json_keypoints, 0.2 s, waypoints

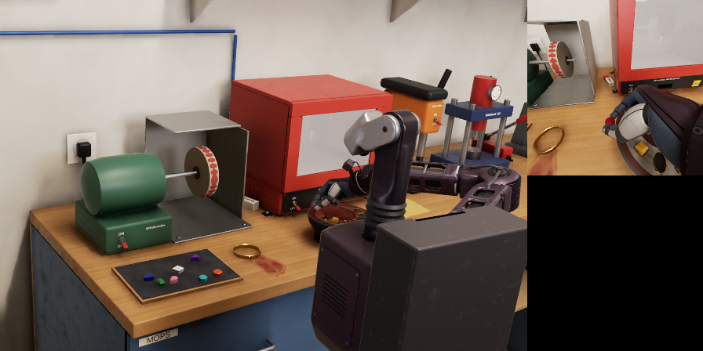R 548 -227 118, 22 63 -74, 95 -33 0, 6, tips 14 26 105, 13 52 105, 6 37 57, -9 35 51, -18 33 46. Base. Camera -725 710 733, 81 -49 -33, -49 -87 8
{"arm": {"points": [522.4, -303.1, 206.7, 536.4, -222.9, 117.7, 560.5, -231.2, 117.6], "thumb": [14.3, 26.2, 104.6], "index": [12.9, 52.0, 105.1], "middle": [5.8, 36.7, 57.1], "ring": [-8.5, 34.8, 50.6], "little": [-18.3, 33.3, 46.4]}, "base": [0.0, 0.0, 0.000]}

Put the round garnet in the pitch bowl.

{"arm": {"points": [518.5, -340.3, 191.0, 537.8, -261.9, 101.6, 556.5, -269.1, 101.6], "thumb": [14.8, 31.1, 103.5], "index": [13.0, 47.6, 103.9], "middle": [5.7, 36.6, 56.9], "ring": [-8.6, 34.0, 51.3], "little": [-17.8, 33.2, 48.1]}, "base": [0.0, -0.3, 0.000]}
